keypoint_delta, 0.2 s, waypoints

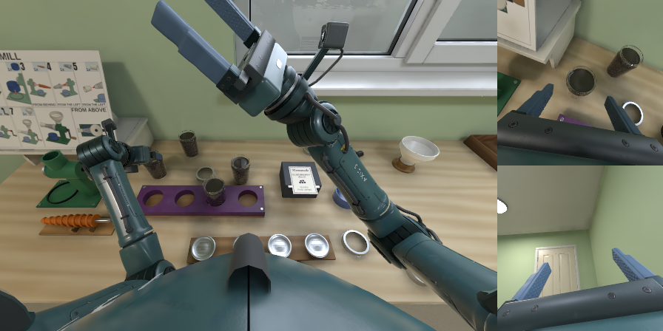R -58 32 264, -75 -66 12, 20 -6 98, 110. L -342 434 433, -11 75 65, 99 0 17, 92. Base. Head 0 47. Camera 563, 0 73 68, 100 0 0

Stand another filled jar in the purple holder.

R481542559484493620552579584 L500501499501499500500499500 B500500500 E501500
